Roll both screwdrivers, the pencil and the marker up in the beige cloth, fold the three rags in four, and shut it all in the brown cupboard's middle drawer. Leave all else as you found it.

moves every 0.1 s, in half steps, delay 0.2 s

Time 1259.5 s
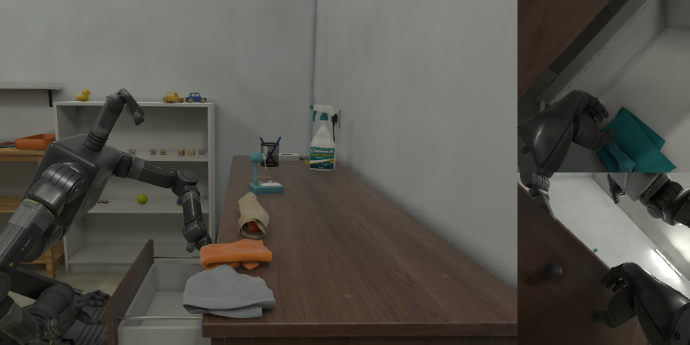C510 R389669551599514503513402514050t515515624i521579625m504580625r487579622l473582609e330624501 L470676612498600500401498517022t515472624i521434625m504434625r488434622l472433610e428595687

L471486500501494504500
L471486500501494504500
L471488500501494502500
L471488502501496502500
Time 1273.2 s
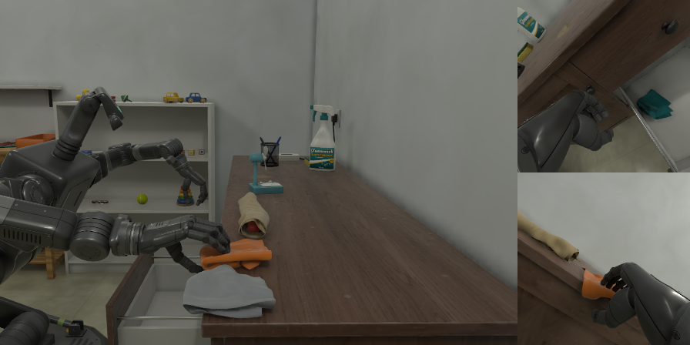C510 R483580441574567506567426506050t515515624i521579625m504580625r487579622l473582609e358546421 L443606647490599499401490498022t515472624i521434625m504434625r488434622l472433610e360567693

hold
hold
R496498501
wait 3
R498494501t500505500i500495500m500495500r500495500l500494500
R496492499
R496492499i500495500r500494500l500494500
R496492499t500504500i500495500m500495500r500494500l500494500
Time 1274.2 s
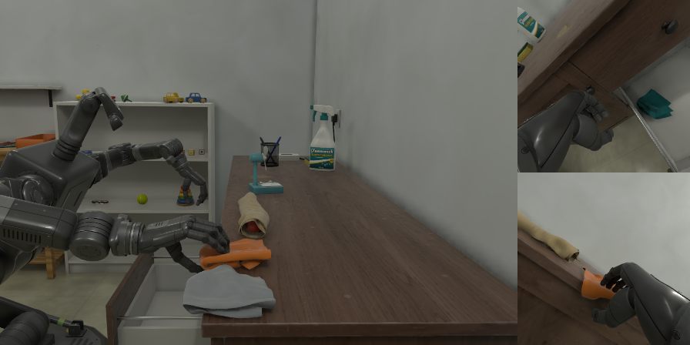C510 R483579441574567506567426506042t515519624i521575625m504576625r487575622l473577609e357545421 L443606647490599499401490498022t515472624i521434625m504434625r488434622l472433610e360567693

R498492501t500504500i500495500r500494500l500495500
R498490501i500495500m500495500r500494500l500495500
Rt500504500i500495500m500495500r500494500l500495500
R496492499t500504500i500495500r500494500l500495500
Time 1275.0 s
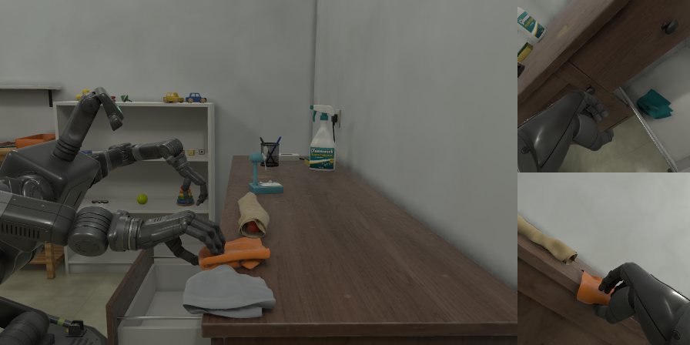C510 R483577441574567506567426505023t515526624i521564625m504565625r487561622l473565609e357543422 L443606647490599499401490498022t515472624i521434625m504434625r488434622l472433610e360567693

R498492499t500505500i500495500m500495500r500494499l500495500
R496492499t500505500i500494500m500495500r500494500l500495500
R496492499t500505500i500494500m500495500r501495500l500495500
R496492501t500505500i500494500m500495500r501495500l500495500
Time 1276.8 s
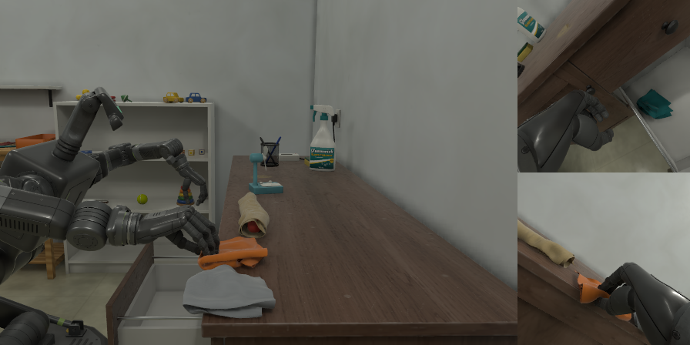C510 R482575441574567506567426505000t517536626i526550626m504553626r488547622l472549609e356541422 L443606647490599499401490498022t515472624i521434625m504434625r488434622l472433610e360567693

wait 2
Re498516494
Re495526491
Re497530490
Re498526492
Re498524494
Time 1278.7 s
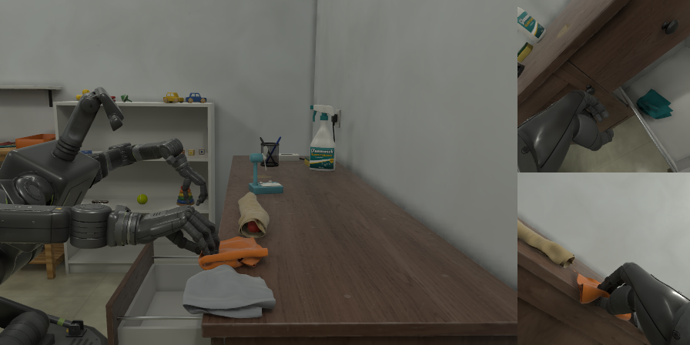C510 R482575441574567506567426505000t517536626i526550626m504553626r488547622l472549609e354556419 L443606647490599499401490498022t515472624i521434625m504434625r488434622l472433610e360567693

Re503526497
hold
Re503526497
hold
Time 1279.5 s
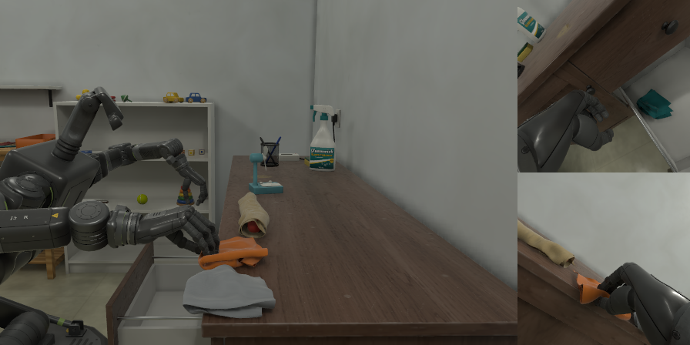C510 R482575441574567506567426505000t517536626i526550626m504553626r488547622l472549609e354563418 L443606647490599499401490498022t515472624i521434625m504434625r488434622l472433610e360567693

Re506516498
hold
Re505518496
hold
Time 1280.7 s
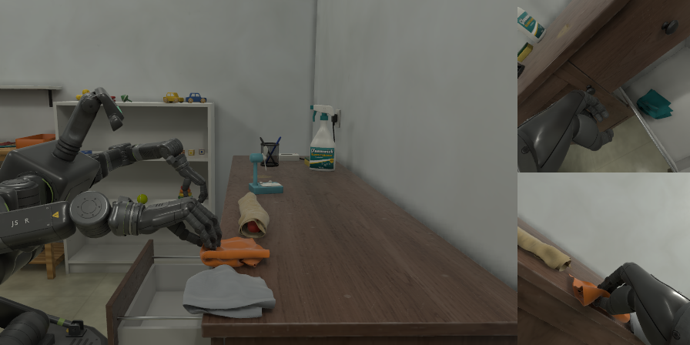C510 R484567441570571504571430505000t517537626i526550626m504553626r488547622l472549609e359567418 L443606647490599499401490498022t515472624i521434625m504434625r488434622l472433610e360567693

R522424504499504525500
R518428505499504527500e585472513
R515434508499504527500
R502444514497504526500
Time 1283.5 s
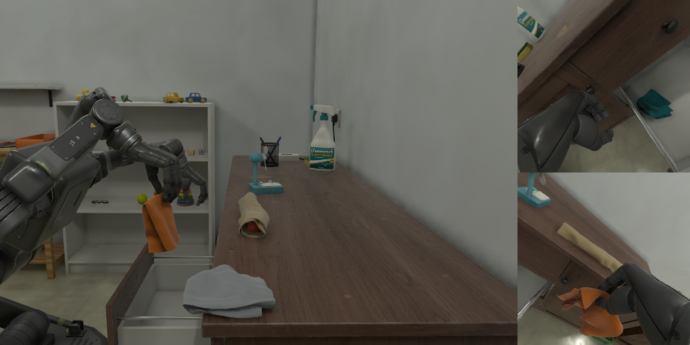C510 R451563493514599499599486502000t515537626i524550626m504553626r488547622l472549609e391553427 L443606647490599499401490498022t515472624i521434625m504434625r488434622l472433610e360567693

R482534561500498508500e543488525
R484532559500500508500
R484532559500500508500
R482532559500500508500
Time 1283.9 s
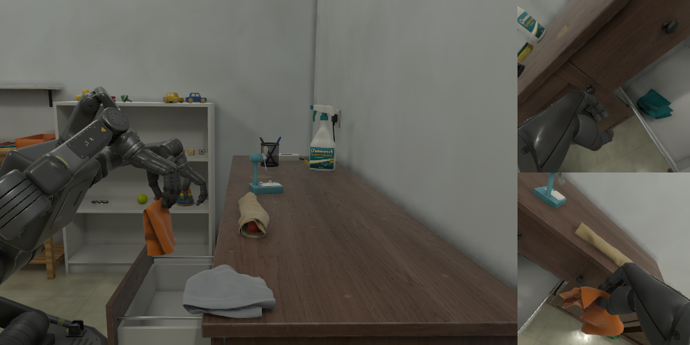C510 R448570505509600499600491503000t515537626i524550626m504553626r488547622l472549609e399550432 L443606647490599499401490498022t515472624i521434625m504434625r488434622l472433610e360567693

R482532559500500506500
R482532559500500506500
R484532559502500508500
R484534559502500508500e545488547
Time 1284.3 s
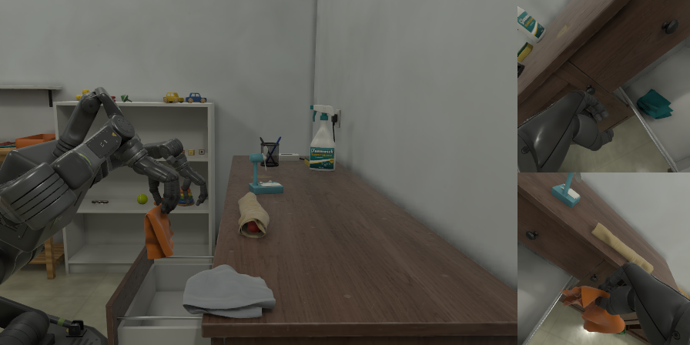C510 R445576515504600499600496502000t515537626i524550626m504553626r488547622l472549609e408548439 L443606647490599499401490498022t515472624i521434625m504434625r488434622l472433610e360567693

R484534559500500506500
R486532560499500504500
R488532560502500506500
R487534558502500506500
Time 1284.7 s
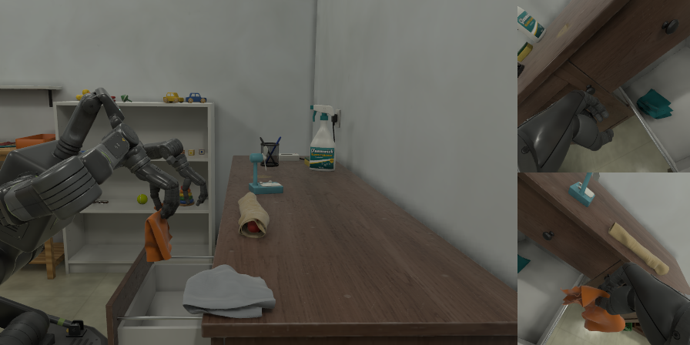C510 R442583526500600499600500502000t515537626i524550626m504553626r488547622l472549609e417546449 L443606647490599499401490498022t515472624i521434625m504434625r488434622l472433610e360568693

R487536558
R489536557499500504500
R489536557500500506500
R490536559
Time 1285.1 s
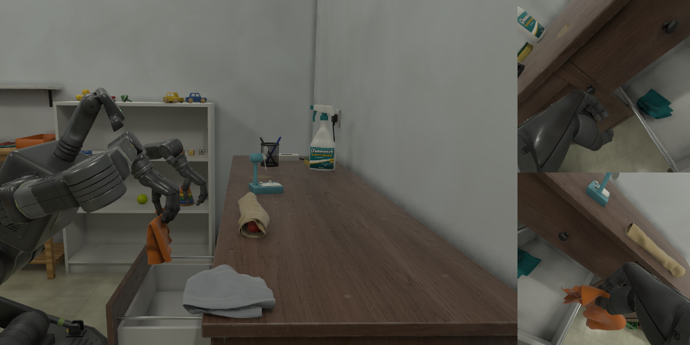C510 R439591539496600499600504502000t515537626i524550626m504553626r488547622l472549609e426546460 L443606647490599499401490498022t515472624i521434625m504434625r488434622l472433610e360568693

R488534560501500504500e531506564
R487534558501500504500
R487534558501500504500
R489536557502500506500
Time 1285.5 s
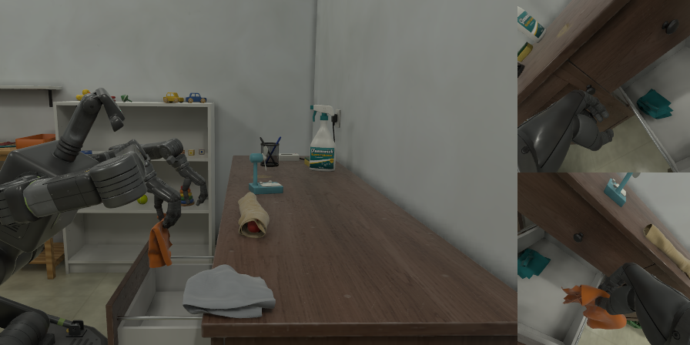C510 R437598551493600499600507502000t515537626i524550626m504553626r488547622l472549609e432548473 L443606647490599499401490498022t515472624i521434625m504434625r488434622l472433610e360567693

R490536559502500506500
R490536559499500504500
R487534558499500504500
R488530551501500504500
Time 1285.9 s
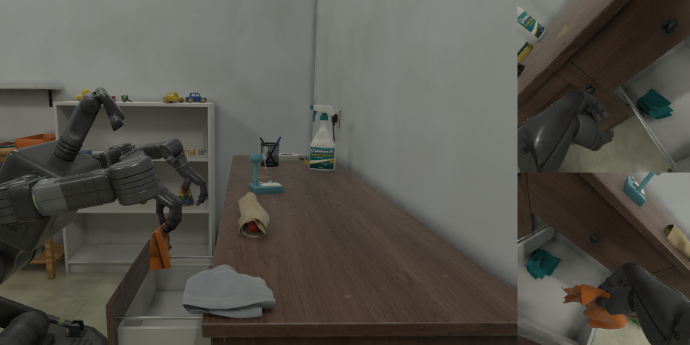C510 R436604561489599499599511502000t515537626i524550626m504553626r488547622l472549609e436552486 L443606647490599499401490498022t515472624i521434625m504434625r488434622l472433610e360567693

R491526542501500504500
R494518531
R495510520e502502522
hold
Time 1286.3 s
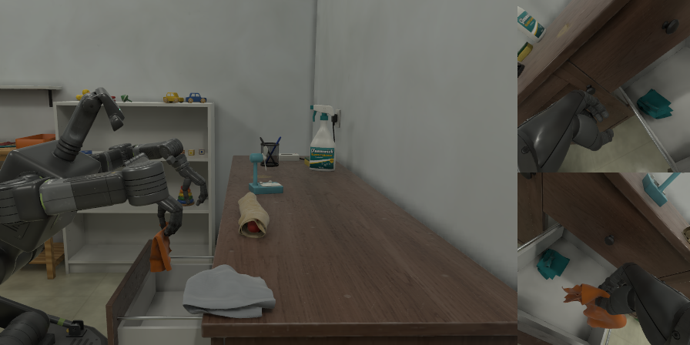C510 R434611571487599499599513502000t515537626i524550626m504553626r488547622l472549609e438555496 L443606647490599499401490498022t515472624i521434625m504434625r488434622l472433610e360567693

R498500501
hold
hold
hold
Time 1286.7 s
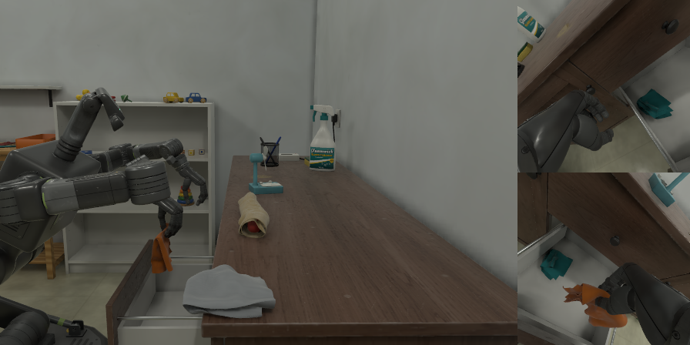C510 R434612573487599499599513502000t515537626i524550626m504553626r488547622l472549609e438555497 L443606647490599499401490498022t515472624i521434625m504434625r488434622l472433610e360567693

hold
hold
hold
hold
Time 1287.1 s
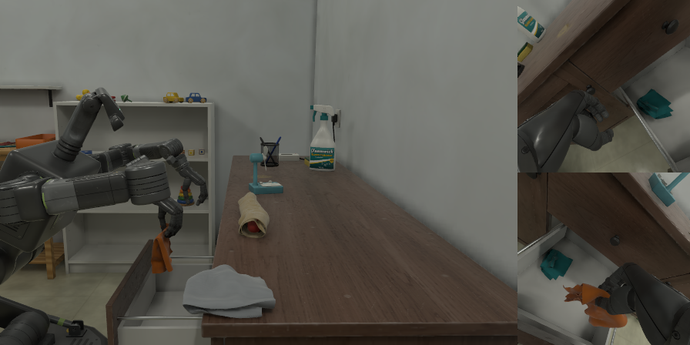C510 R434612573487599499599513502000t515537626i524550626m504553626r488547622l472549609e438555497 L443606647490599499401490498022t515472624i521434625m504434625r488434622l472433610e360567693

hold
hold
R499502498
R498508499501500502500
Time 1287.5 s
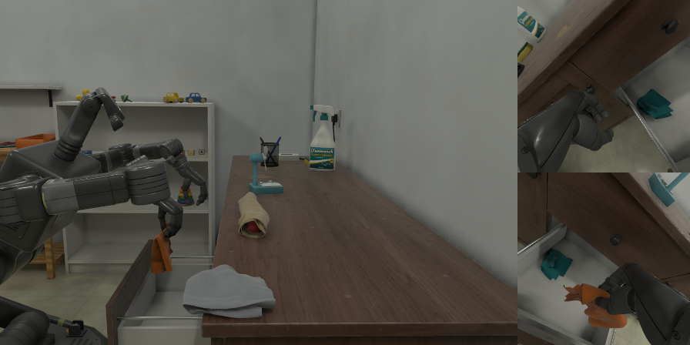C510 R434612573487599499599513502000t515537626i524550626m504553626r488547622l472549609e438555497 L443606647490599499401490498022t515472624i521434625m504434625r488434622l472433610e360567693

R494520502
R493530504501500504500
R491542505501500504500
R491548505500500506500
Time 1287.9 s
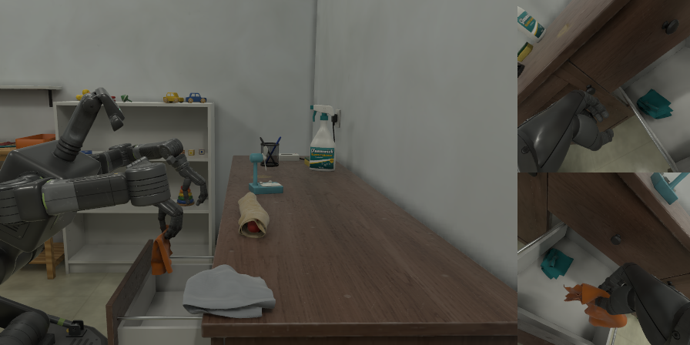C510 R433615573486599499599514502000t515537626i524550626m504553626r488547622l472549609e438557498 L443606647490599499401490498022t515472624i521434625m504434625r488434622l472433610e360567693

R489550505
R489548505501500504500
R489550505502500506500e500530508
R489550505502500506500
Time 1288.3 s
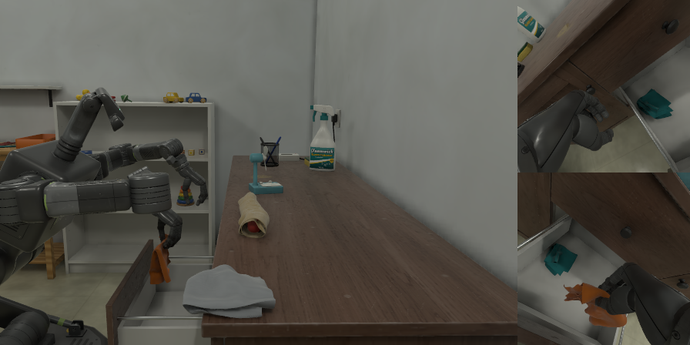C510 R432624574482598499598518502000t515537626i524550626m504553626r488547622l472549609e439564499 L443606647490599499401490498022t515472624i521434625m504434625r488434622l472433610e360567693

R488550503500500508500
R488550501501498510500
R490550501501500510500
R489550499499500513500
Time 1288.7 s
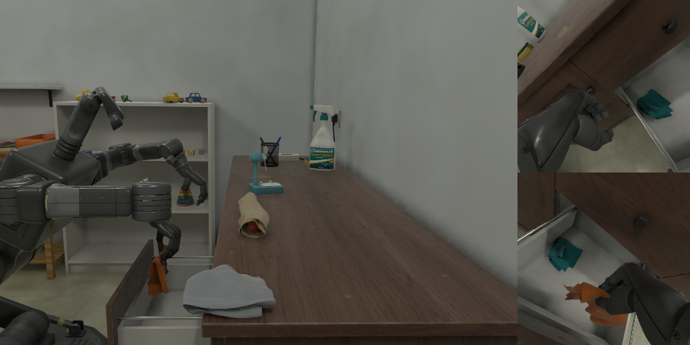C510 R429634575477597499597523503000t515537626i524550626m504553626r488547622l472549609e439570500 L443606647490599499401490498022t515472624i521434625m504434625r488434622l472433610e360567693

R487548499499500513500
R489548499499500513500e498530499
R489550499501500512500e498530499
R489550499499500513500
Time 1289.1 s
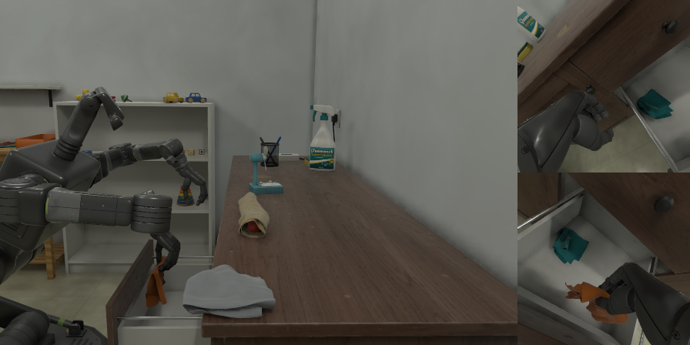C510 R427644576469595499595531503000t515537626i524550626m504553626r488547622l472549609e439577500 L443606647490599499401490498022t515472624i521434625m504434625r488434622l472433610e360567693

R489546497499500513500
R491538498501500510500
R493526498500500506500
R496516499501500504500
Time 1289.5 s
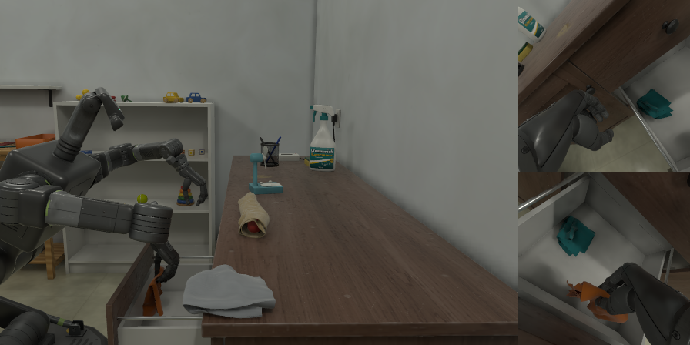C510 R425654576461592499592539503000t515537626i524550626m504553626r488547622l472549609e438583500 L443606647490599499401490498022t515472624i521434625m504434625r488434622l472433610e360567693

R498506499501500502500
hold
hold
hold
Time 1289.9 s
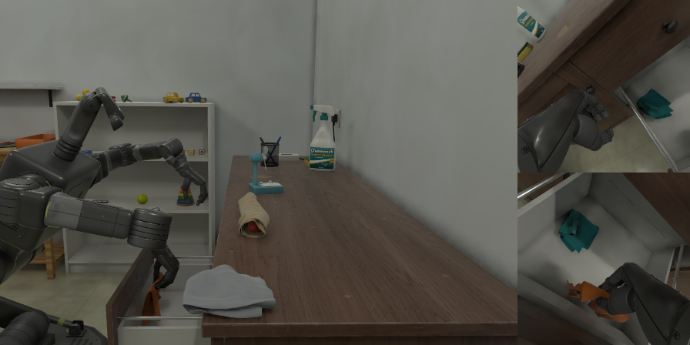C510 R424657575459591499591541503000t515537626i524550626m504553626r488547622l472549609e437585499 L443606647490599499401490498022t515472624i521434625m504434625r488434622l472433610e360567693

hold
hold
R500500500
R502504499501500502500
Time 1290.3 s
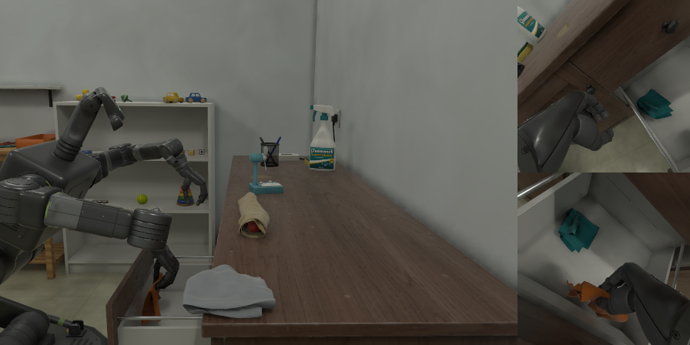C510 R424657575459591499591541503000t515537626i524550626m504553626r488547622l472549609e437585499 L443606647490599499401490498022t515472624i521434625m504434625r488434622l472433610e360567693

R506510500500500506500
R510516499499500511500
R515520500499500513500
R515522500499500513500
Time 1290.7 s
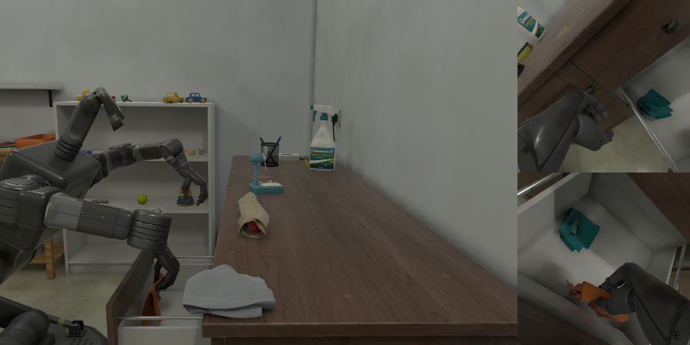C510 R425658576457590499590543503000t515537626i524550626m504553626r488547622l472549609e437586499 L443606647490599499401490498022t515472624i521434625m504434625r488434622l472433610e360567693

R516524499500500515500
R515526500500500515500
R516526499500500515500e496514501
R516522499501500512500e497512505
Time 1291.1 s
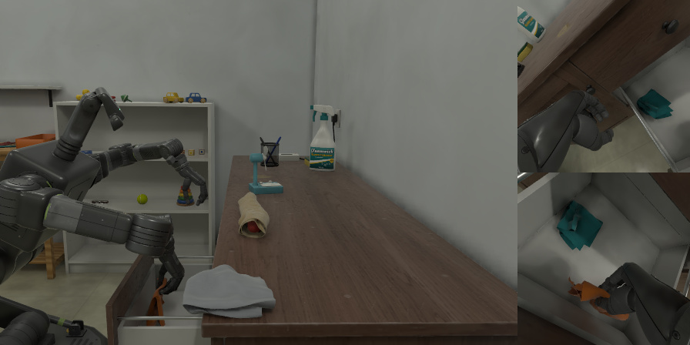C510 R428664576447585498585553502000t515537626i524550626m504553626r488547622l472549609e436590499 L443606647490599499401490498022t515472624i521434625m504434625r488434622l472433610e360567693

R518520499501500510500e497510505
R521518500
R525514499
R525512499
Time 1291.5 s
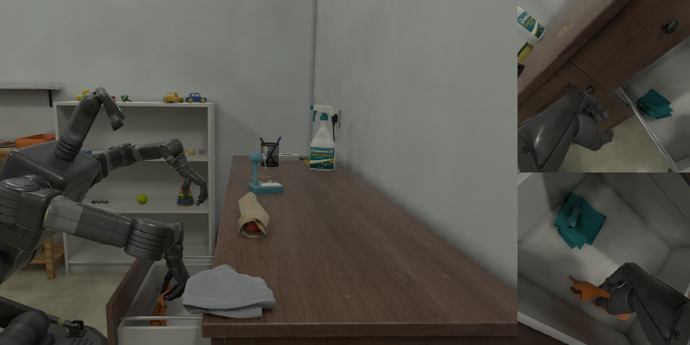C510 R432668576441581498581559502000t515537626i524550626m504553626r488547622l472549609e436592499 L443606647490599499401490498022t515472624i521434625m504434625r488434622l472433610e360567693

R525510499
R525510501
R527510501
R527510499
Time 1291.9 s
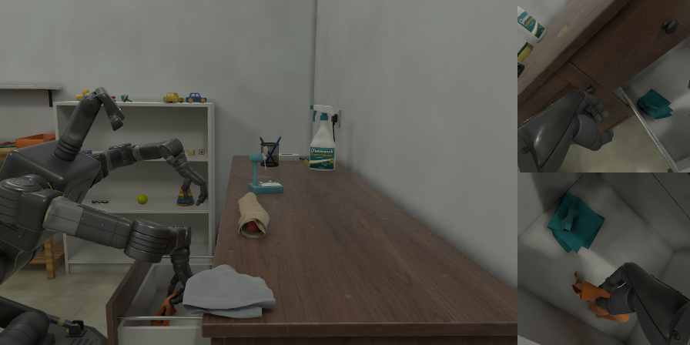C510 R437671576441581498581559503000t515537626i524550626m504553626r488547622l472549609e435593500 L443606647490599499401490498022t515472624i521434625m504434625r488434622l472433610e360567693

R527510499
R527510499
R527510501499502498500
R527508501501500496500
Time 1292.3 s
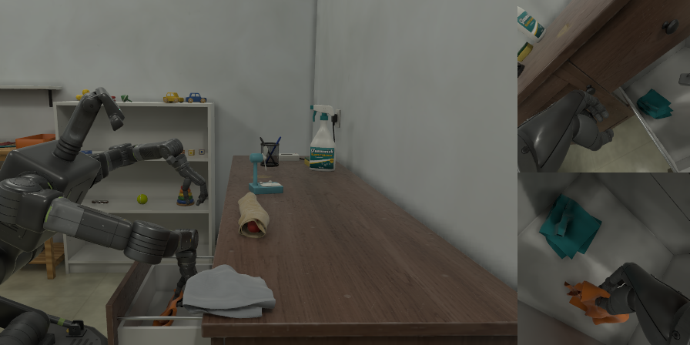C510 R442673576441581498581559502000t515537626i524550626m504553626r488547622l472549609e435594502 L443606647490599499401490498022t515472624i521434625m504434625r488434622l472433610e360567693

R525508501500500494500
R525508499500500492500
R525510499499500490500
R525508499501500489500
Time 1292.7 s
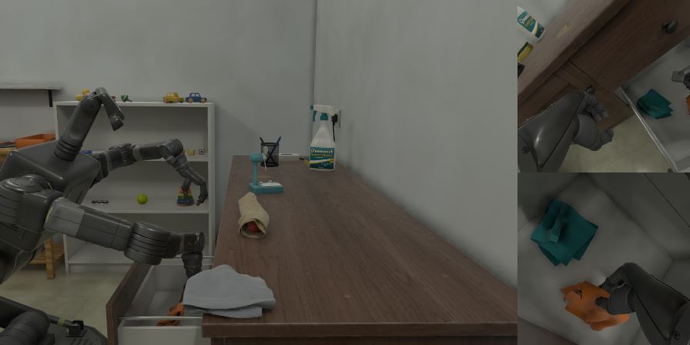C510 R447675576444583498582556502000t515537626i524550626m504553626r488547622l472549609e435595503 L443606647490599499401490498022t515472624i521434625m504434625r488434622l472433610e360567693

R525508499501500489500e500498508
R525508499501500489500e501496510
R525508499501500489500
R525508499501500489500
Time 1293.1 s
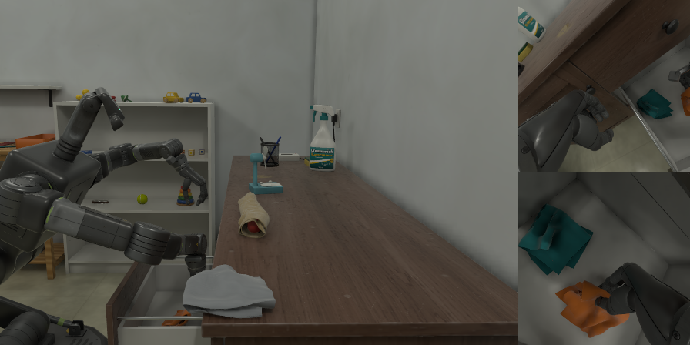C510 R453678576450587498586550502000t515537626i524550626m504553626r488547622l472549609e435595505 L443606647490599499401490498022t515472624i521434625m504434625r488434622l472433610e360567693

R525510499501500489500
R525510499501500487500
R525510499501500487500
R523508500500500485500
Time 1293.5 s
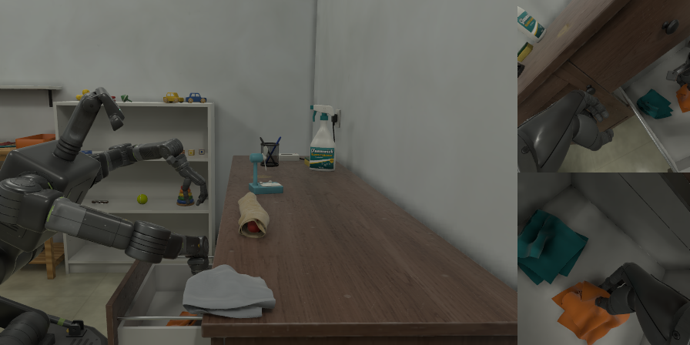C510 R458680577455589499589545503000t515537626i524550626m504553626r488547622l472549609e434596506 L443606647490599499401490498022t515472624i521434625m504434625r488434622l472433610e360567693

R525508501500500485500
R525508499500500485500
R525510499500500485500
R523510500502500485500
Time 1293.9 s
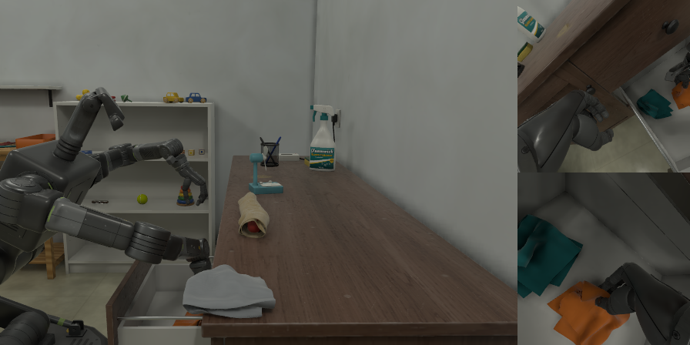C510 R464683577465594499593535503000t515537626i524550626m504553626r488547622l472549609e434596507 L443606647490599499401490498022t515472624i521434625m504434625r488434622l472433610e360567693

R521510500502502485500
R518508499501502487500
R513504501500500492500
R508502498500500494500
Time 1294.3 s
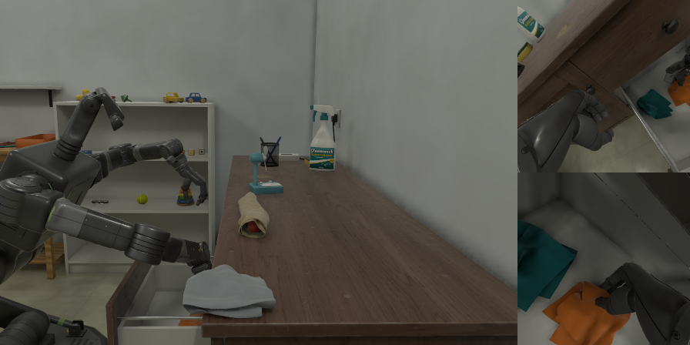C510 R468685577473596499596527502000t515537626i524550626m504553626r488547622l472549609e433598508 L443606647490599499401490498022t515472624i521434625m504434625r488434622l472433610e360567693

hold
hold
hold
R502498499
